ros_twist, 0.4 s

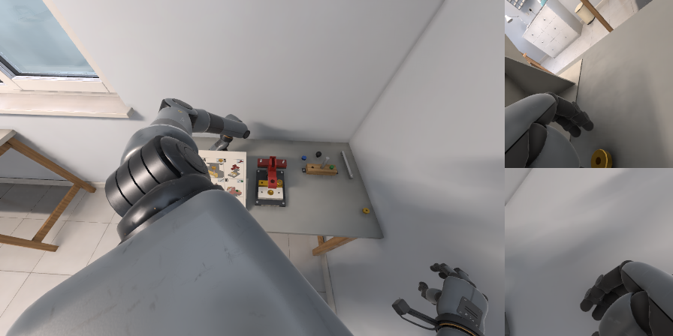R 468 -236 1005, 48 0 -88, 88 0 48, 36, tips 17 20 123, 26 73 125, 6 73 124, -13 40 66. L 316 594 816, -4 -19 -98, 98 -21 0, 78, tips 17 -1 124, 28 -93 125, 6 -98 125, -13 -40 67. Base. Head 50 55. Camera 96 56 1536, 37 44 -82, 77 -64 0

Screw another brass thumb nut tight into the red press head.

right_twist: {linear: {x: 0.000, y: 0.000, z: 0.000}, angular: {x: 0.00, y: 0.00, z: 0.00}}
right_gripper: {position: 0.036}
right_thumb: {thumb_x: 0.000, thumb_y: 0.000, thumb_z: 0.000}
right_index: {index_x: 0.000, index_y: 0.000, index_z: 0.000}
right_middle: {middle_x: 0.000, middle_y: 0.000, middle_z: 0.000}
right_ring: {ring_x: 0.000, ring_y: 0.000, ring_z: 0.000}
left_twist: {linear: {x: -0.003, y: -0.004, z: -0.039}, angular: {x: -0.01, y: 0.01, z: -0.01}}
left_gripper: {position: 0.045}
left_thumb: {thumb_x: 0.000, thumb_y: -0.036, thumb_z: 0.000}
left_index: {index_x: -0.003, index_y: 0.034, index_z: 0.001}
left_middle: {middle_x: 0.000, middle_y: 0.036, middle_z: 0.000}
left_ring: {ring_x: 0.000, ring_y: 0.000, ring_z: 0.000}
cmd_vel: {linear: {x: 0.000, y: 0.000}, angular: {z: 0.000}}
head: {pan: 0.00, tilt: 0.00}
